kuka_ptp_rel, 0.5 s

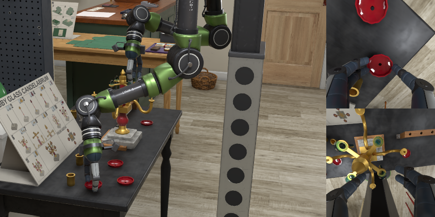R joints -31 -17 126 29 -90 127, 307 -33 1001, 0 -9 -100, -1 -100 9, 63, tips 0 -41 146, 12 39 147, -12 39 147. L joints 26 -7 78 -41 -78 -74, 316 412 769, 0 0 -100, -49 87 0, 47, tips 0 32 145, 12 -32 146, -12 -31 147. Torso joints 778. Base. Camera -165 1730 1491, 19 -93 -32, -98 -21 3

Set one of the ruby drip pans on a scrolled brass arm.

R: PTP_REL {A1 2.62, A2 0.32, A3 4.17, A4 3.46, A5 -6.07, A6 -1.82}
R: GRIP(63.0)
L: PTP_REL {A1 -14.97, A2 -7.91, A3 20.68, A4 1.43, A5 -8.99, A6 -10.51}
L: GRIP(32.0)
